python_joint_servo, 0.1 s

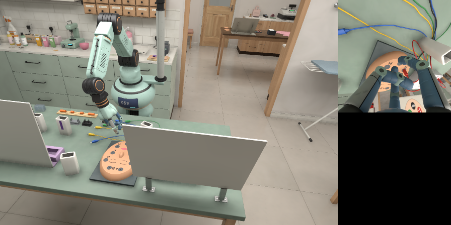R joints 0 33 94 24 49 -104, 519 77 98, -2 31 -95, 6 95 31, 26, tips 0 28 103, 15 9 146, -15 9 147. Torso joints 284. Base. Camera 1332 417 755, -84 -8 -54, -12 99 4
arm.servo_j([0.003, 0.580, 1.636, 0.423, 0.863, -1.808])
arm.gripper.move(0.026)
arm.move_thumb(0.000, 0.028, 0.103)
arm.move_index(0.015, 0.009, 0.146)
arm.move_middle(-0.015, 0.009, 0.147)
torso.move(0.284)
base.move(0.000, 0.000, 0.000)

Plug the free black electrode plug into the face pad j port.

arm.servo_j([-0.074, 0.490, 1.787, 0.101, 0.757, -1.523])
arm.move_thumb(0.000, 0.028, 0.102)
